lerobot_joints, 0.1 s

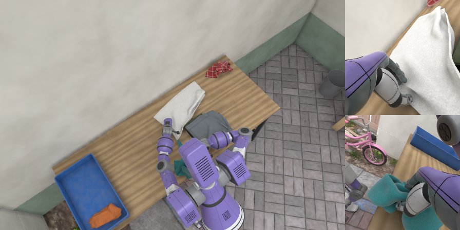R joints 63 58 -61 140 72 -62 -12, 272 -73 94, -10 0 -99, 10 99 -1, 8, tips 17 38 123, 19 62 126, 3 60 124, -12 56 121. L joints 86 -7 -69 38 43 -36 13, 655 -133 19, 11 -8 -99, -81 56 -14, 29, tips 17 -21 124, 21 -62 125, 4 -66 125, -12 -64 121. Torso joints 425. Base. Camera -87 275 1983, 37 -22 -90, -59 -80 -5
{"right_j1.pos": 62.5, "right_j2.pos": 58.4, "right_j3.pos": -60.7, "right_j4.pos": 139.8, "right_j5.pos": 72.2, "right_j6.pos": -62.5, "right_j7.pos": -12.2, "right_grip.pos": 9, "right_thumb_x.pos": 16.7, "right_thumb_y.pos": 37.9, "right_thumb_z.pos": 122.7, "right_index_x.pos": 18.8, "right_index_y.pos": 62.3, "right_index_z.pos": 125.5, "right_middle_x.pos": 3.5, "right_middle_y.pos": 60.5, "right_middle_z.pos": 124.4, "right_ring_x.pos": -12.5, "right_ring_y.pos": 56.5, "right_ring_z.pos": 120.8, "left_j1.pos": 86.1, "left_j2.pos": -7.2, "left_j3.pos": -68.8, "left_j4.pos": 37.9, "left_j5.pos": 43.4, "left_j6.pos": -36.1, "left_j7.pos": 13.1, "left_grip.pos": 30, "left_thumb_x.pos": 16.9, "left_thumb_y.pos": -20.6, "left_thumb_z.pos": 124.2, "left_index_x.pos": 21.0, "left_index_y.pos": -62.4, "left_index_z.pos": 124.7, "left_middle_x.pos": 4.0, "left_middle_y.pos": -65.7, "left_middle_z.pos": 124.6, "left_ring_x.pos": -12.3, "left_ring_y.pos": -63.7, "left_ring_z.pos": 121.4, "t1.pos": 425.5, "forward.pos": 0.0, "left.pos": 0.0, "turn_left.pos": 0.0}

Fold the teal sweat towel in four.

{"right_j1.pos": 62.8, "right_j2.pos": 58.2, "right_j3.pos": -61.0, "right_j4.pos": 139.4, "right_j5.pos": 75.2, "right_j6.pos": -62.9, "right_j7.pos": -14.2, "right_grip.pos": 0, "right_thumb_x.pos": 20.1, "right_thumb_y.pos": 71.0, "right_thumb_z.pos": 105.2, "right_index_x.pos": 19.3, "right_index_y.pos": 37.3, "right_index_z.pos": 115.2, "right_middle_x.pos": 4.4, "right_middle_y.pos": 49.6, "right_middle_z.pos": 120.4, "right_ring_x.pos": -11.5, "right_ring_y.pos": 52.2, "right_ring_z.pos": 119.2, "left_j1.pos": 85.2, "left_j2.pos": -7.3, "left_j3.pos": -69.0, "left_j4.pos": 36.6, "left_j5.pos": 42.8, "left_j6.pos": -33.8, "left_j7.pos": 12.8, "left_grip.pos": 13, "left_thumb_x.pos": 15.9, "left_thumb_y.pos": -29.6, "left_thumb_z.pos": 123.2, "left_index_x.pos": 21.0, "left_index_y.pos": -61.2, "left_index_z.pos": 124.6, "left_middle_x.pos": 4.0, "left_middle_y.pos": -65.3, "left_middle_z.pos": 124.5, "left_ring_x.pos": -12.3, "left_ring_y.pos": -62.1, "left_ring_z.pos": 121.5, "t1.pos": 425.0, "forward.pos": 0.0, "left.pos": 0.1, "turn_left.pos": 0.0}
